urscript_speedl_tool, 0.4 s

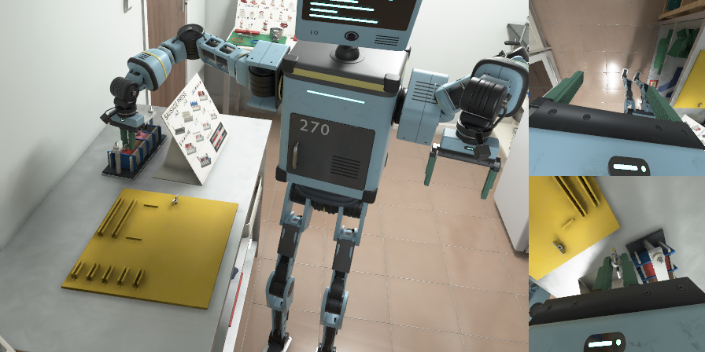R -401 949 1637, 0 100 1, -90 0 43, 17. L 463 624 988, 0 100 0, -94 0 33, 110. Base. Camera 1130, 4 54 84, 100 -7 0

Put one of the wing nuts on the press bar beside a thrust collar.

speedl(in_tool([-0.116, 0.177, 0.001, 0.00, -0.01, 0.02]), a=5) # right
rq_move(255) # right
speedl(in_tool([0.000, 0.000, 0.000, 0.00, 0.00, 0.00]), a=5) # left
rq_move(0) # left
set_base([0.000, 0.000, 0.000])
